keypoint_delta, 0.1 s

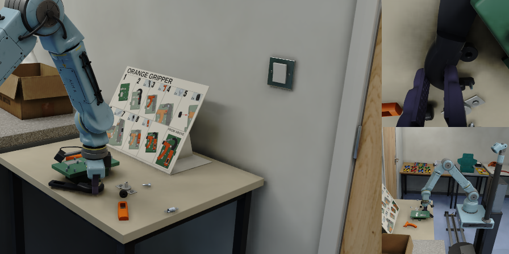R -232 525 1168, 0 100 0, -26 0 97, 18. Base. Camera 544, 2 28 96, 100 -6 0

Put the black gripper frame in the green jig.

R495500486499499506503499491 B500500500
